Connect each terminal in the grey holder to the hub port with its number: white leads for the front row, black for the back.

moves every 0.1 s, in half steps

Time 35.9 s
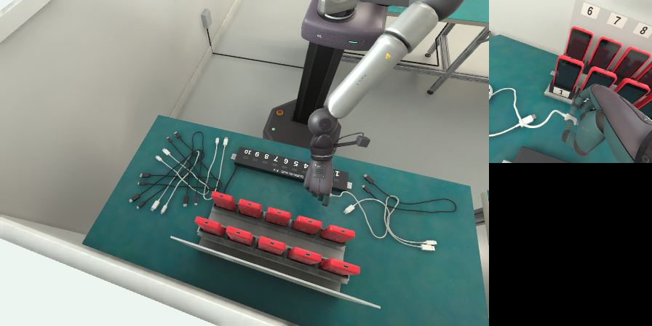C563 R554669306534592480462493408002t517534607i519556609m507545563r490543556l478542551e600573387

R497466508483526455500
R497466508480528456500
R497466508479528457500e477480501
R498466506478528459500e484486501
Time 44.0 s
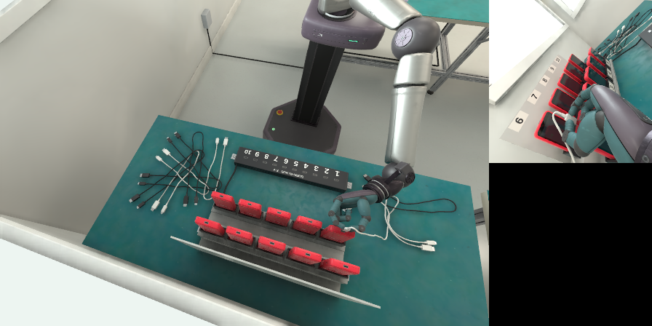C563 R554649275466501406406507534002t517534607i519556609m507545563r490543556l478542551e600596384

hold
hold
R498498503
R498494503
R498492503
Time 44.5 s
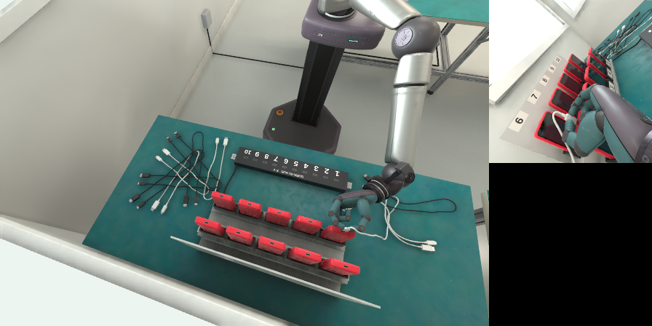C563 R554649275466501406406507534002t517534607i518556609m507545563r490543556l478542551e600596384

R498490503
hold
R497492500
R497496500
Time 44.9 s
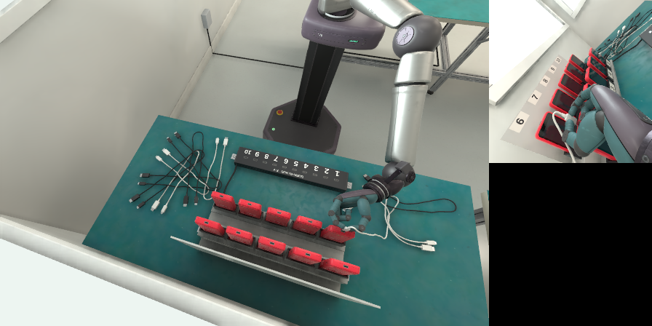C563 R554648275466501406406507534002t517534607i518556609m507545563r490543556l478542551e600595384

R497500500
R498506503
R498510503
hold
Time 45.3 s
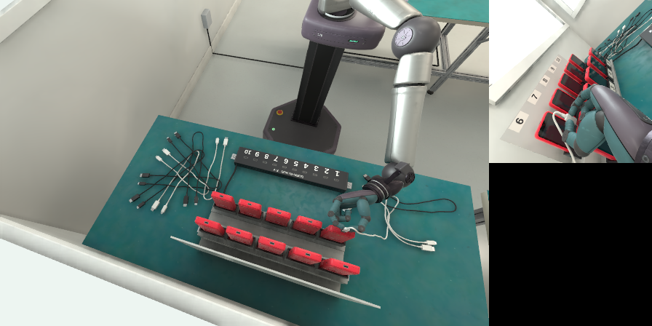C563 R553649275466501406406507534002t517534607i518556609m507545563r490543556l478542551e600596384

hold
hold
hold
hold
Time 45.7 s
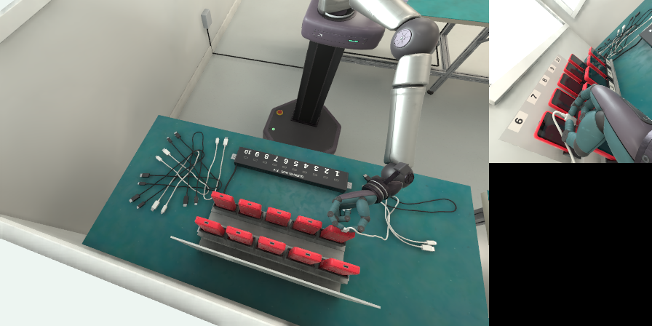C563 R553649275466501406406507534002t517534607i518556609m507545563r490543556l478542551e600597384

R500498503
R500492503
R500490503
R499488504
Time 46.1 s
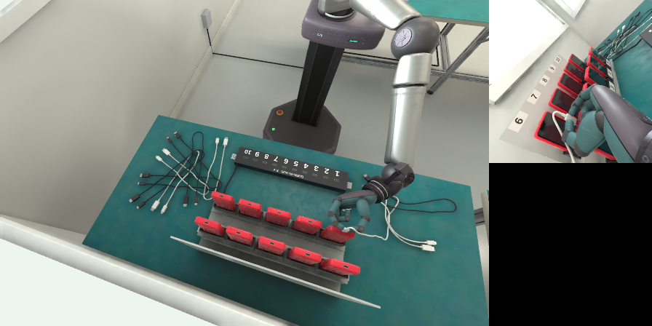C563 R553649275466501406406507534002t517534607i518556609m507545563r490543556l478542551e600596384

R501490506
R502494507
R502498507
R502502507
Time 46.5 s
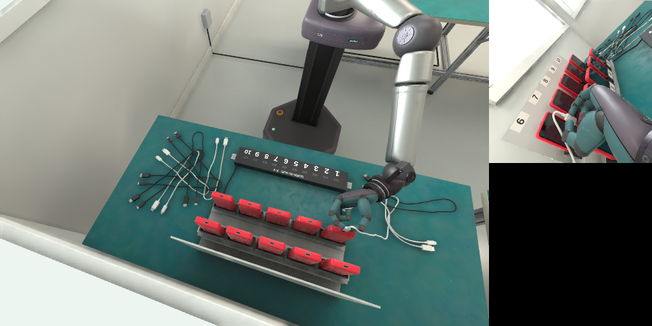C563 R554648276466501406406507534002t517534607i518556609m507545563r490543556l478542551e601595384

R501506506e504512501
R500508503e503514502
Re507514500
R499502502
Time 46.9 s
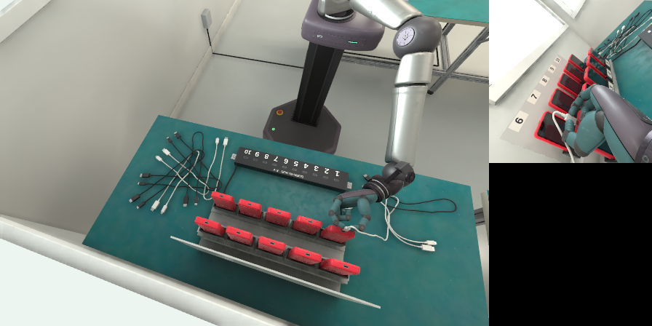C563 R554649276466501406406507534002t517534607i518556609m507545563r490543556l478542551e601596384

hold
hold
hold
hold
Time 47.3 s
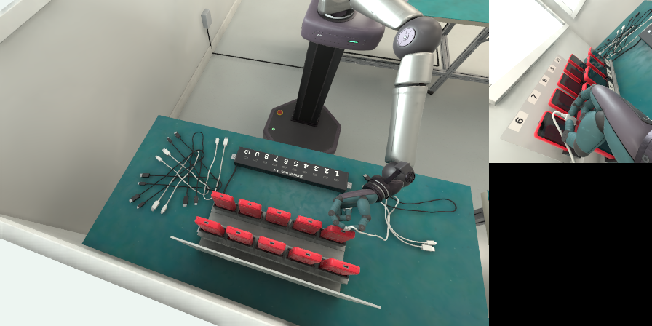C563 R554649276466501406406507534002t517534607i518556609m507545563r490543556l478542551e602597384

R499498504
R499494504
R499492504
R499490502
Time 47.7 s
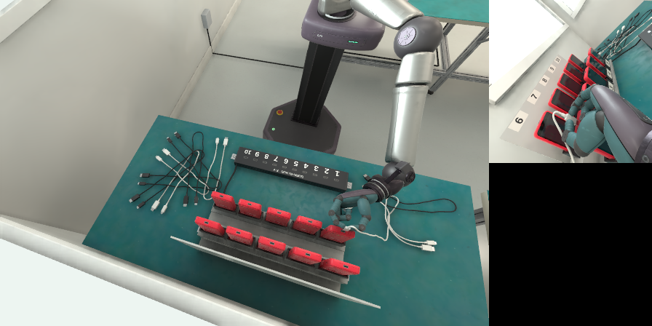C563 R554649276466501406406507534002t517534607i518556609m507545563r490543556l478542551e602596385

R496490499
R492492497
R491498496
R494502498
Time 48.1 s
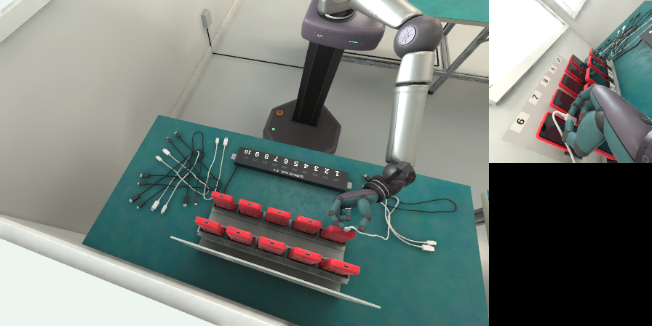C563 R553648275466501406406507534002t517534607i518556609m507545563r490543556l478542551e601596384

R497506500
R498508503
hold
R498504503
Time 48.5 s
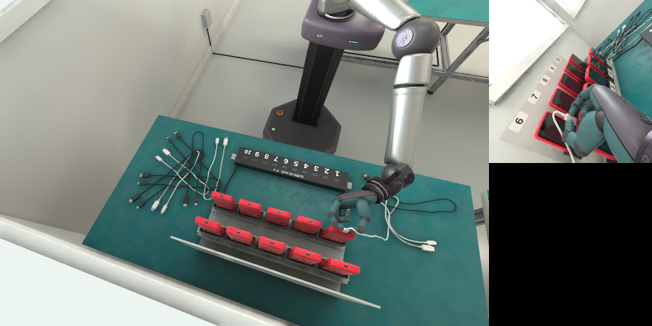C563 R553649275466501406406507534002t517534607i518556609m507545563r490543556l478542551e601597384

hold
hold
hold
hold
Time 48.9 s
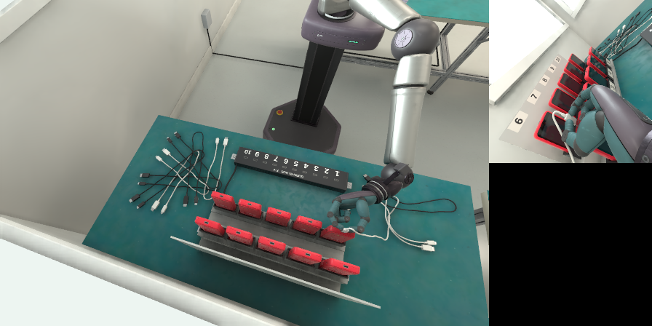C563 R553649275466501406406507534002t518534607i518556609m507545563r490543556l478542551e601597384

R499496504
R499492504
R500490503
R500488503
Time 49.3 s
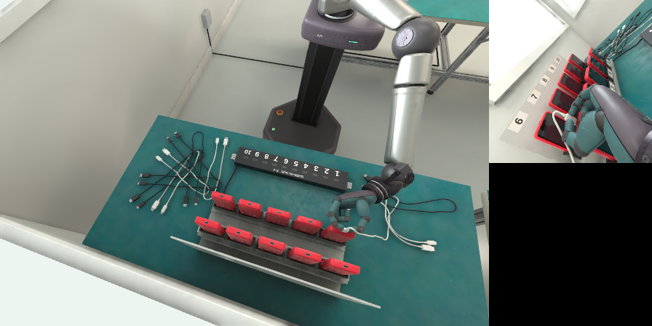C563 R553649275466501406406507534002t517534607i518556609m507545563r490543556l478542551e601597384

R502490507
R506494512
R507498510
R506502509
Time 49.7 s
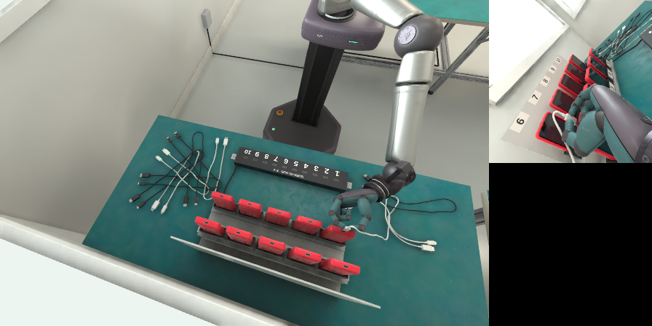C563 R554648276466501406406507534002t517534607i518556609m507545563r490543556l478542551e602595385

R501506506
R499508504
R498506503
hold
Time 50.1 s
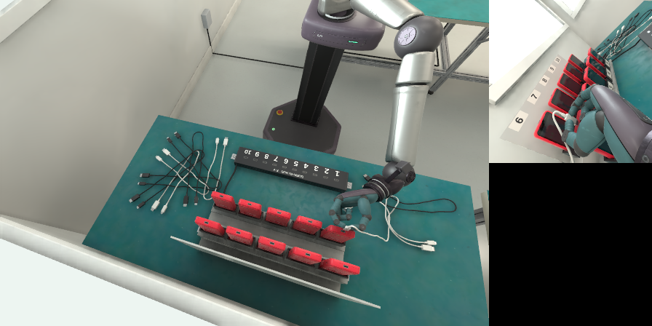C563 R554649276466501406406507534002t517534607i518556609m507545563r490543556l478542551e602596385

hold
hold
hold
R500498503
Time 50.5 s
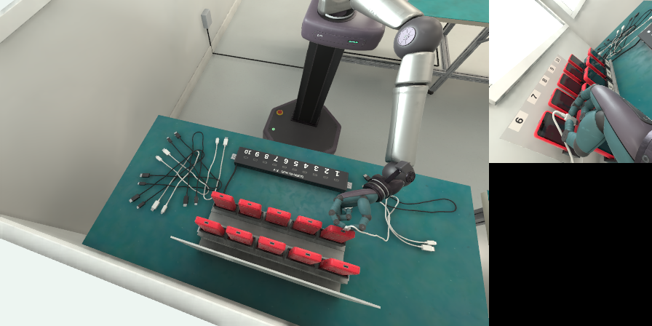C563 R554649276466501406406507534002t518534607i518556609m507545563r490543556l478542551e602596384

R500494503
R500492503
R498490503
R494490501
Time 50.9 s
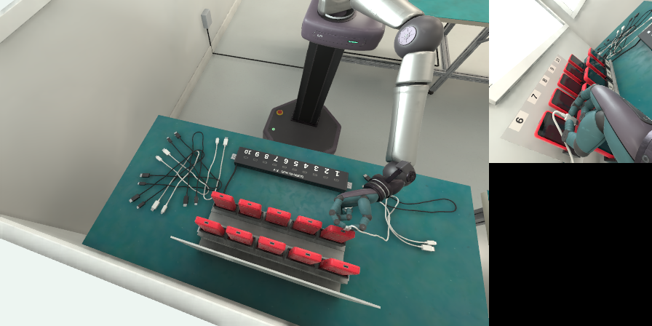C563 R554649276466501406406507534002t517534607i518556609m507545563r490543556l478542551e602595385

R492492501
R492496501
R494500501
R496506502
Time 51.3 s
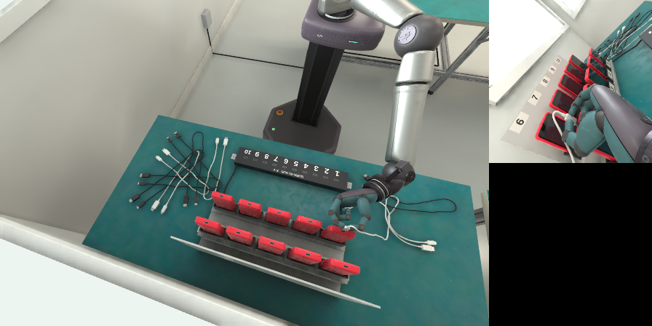C563 R554648276466501406406507534002t517534607i518556609m507545563r490543556l478542551e601595384

R499510502
hold
hold
hold
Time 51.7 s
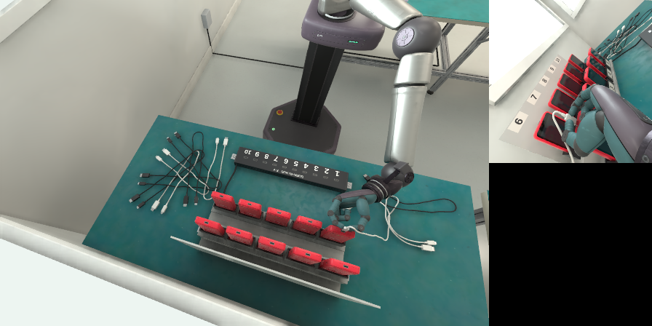C563 R553649276466501406406507534002t517534607i518556609m507545563r490543556l478542551e601596384

hold
hold
R499498504
R499494504
R499492504
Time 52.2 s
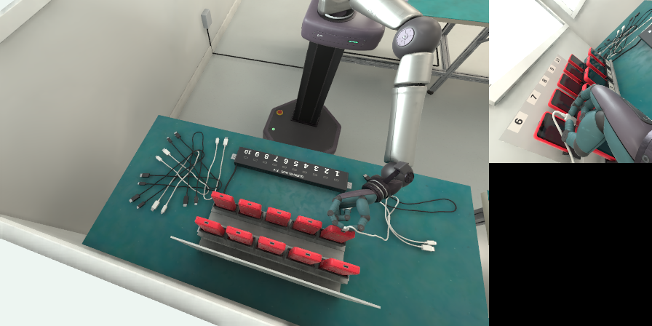C563 R553649276466501406406507534002t517534607i518556609m507545563r490543556l478542551e601596384

R500490503
R502490501
R504492498
R504498498
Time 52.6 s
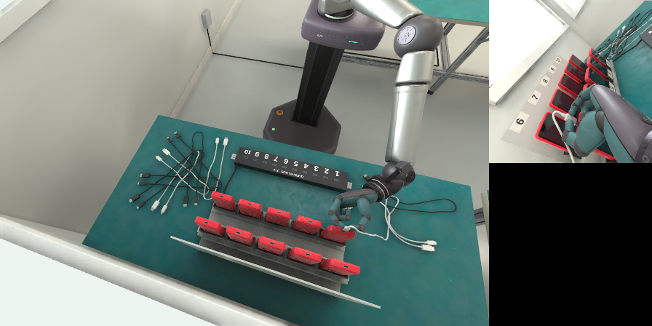C563 R554648276466501406406507534002t517534607i518556609m507545563r490543556l478542551e601595384

R501502498
R499506502
R498508503
hold
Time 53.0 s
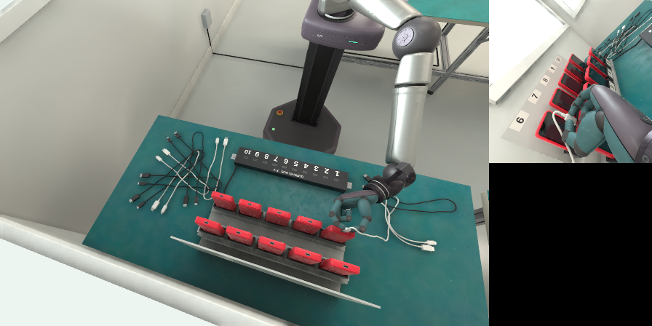C563 R554649275466501406406507534002t517534607i518556609m507545563r490543556l478542551e601596384

R499504504
hold
hold
hold
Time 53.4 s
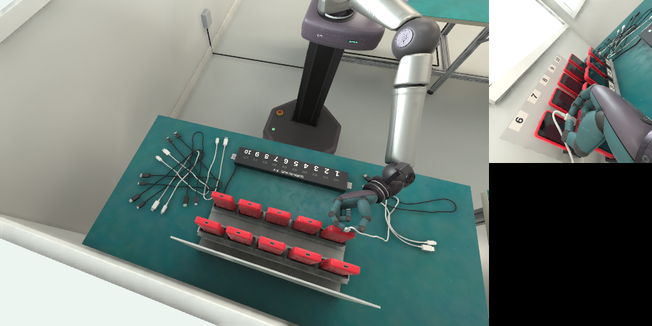C563 R554649275466501406406507534002t518534607i518556609m507545563r490543556l478542551e601597384

hold
R499498502
R499492502
R499488502
R499484504
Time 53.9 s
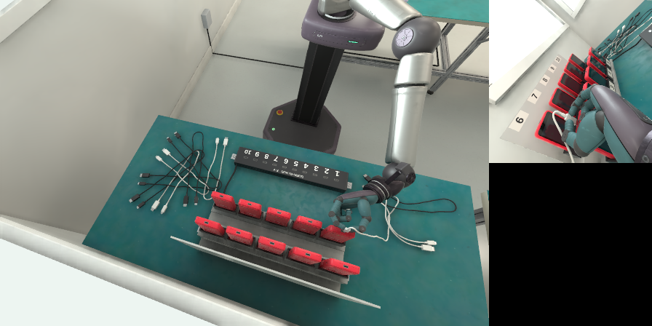C563 R554649275466501406406507534002t517534607i518556609m507545563r490543556l478542551e601596384

hold
R498490506
R496494505
hold
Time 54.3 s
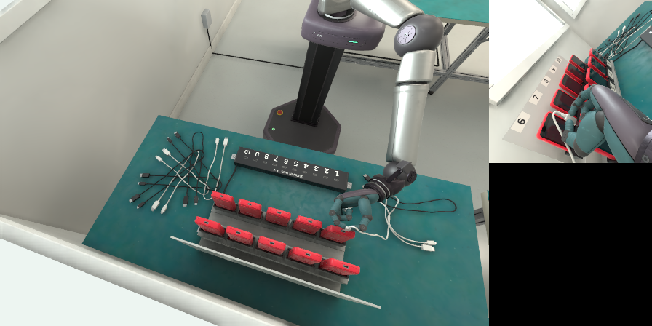C563 R554647275466501406406507534002t517534607i518556609m507545563r490543556l478542551e601595384

hold
hold
hold
hold
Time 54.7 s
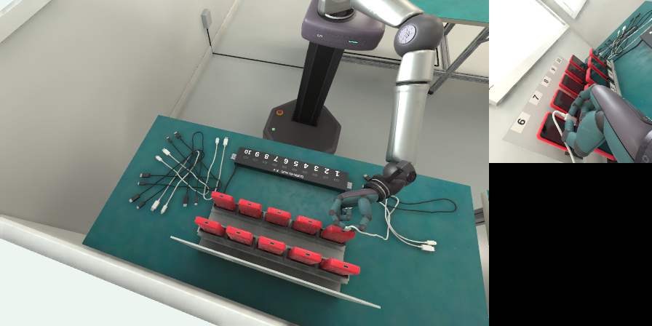C563 R554647276466501406406507534002t517534607i518556609m507545563r490543556l478542551e601595384

R498502503500500503500
R496504502501500508500
R496506502
R497506500
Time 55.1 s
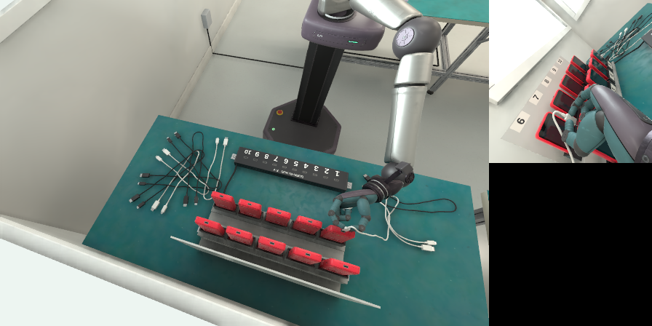C563 R553648275466501406406504534002t517534607i518556609m507545563r490543556l478542551e601596384

R499506502
hold
R498504503
hold
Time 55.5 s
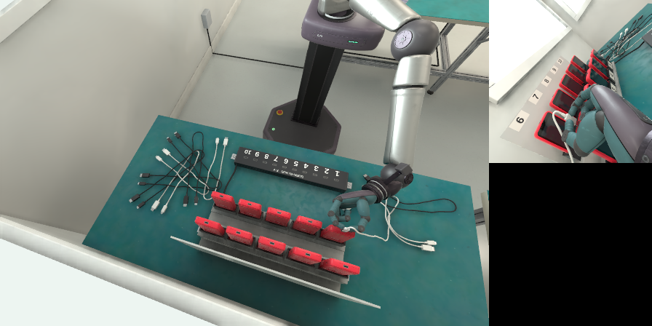C563 R553649275466500406406504534002t518534607i518556609m507545563r490543556l478542551e601598384

R498504503
hold
hold
hold
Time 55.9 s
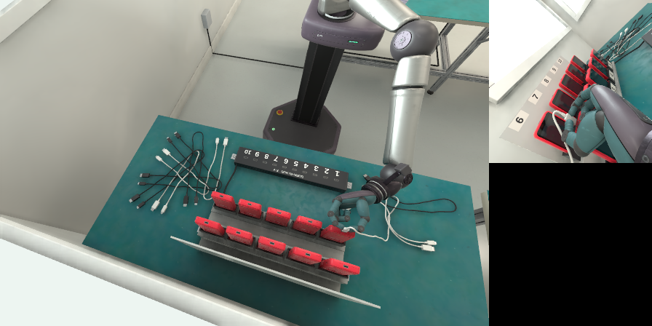C563 R553649275466500406406504534002t518534607i518556609m507545563r490543556l478542551e601598384

hold
R500502503500506500500
R502502504500512500500
R502502504504510505500
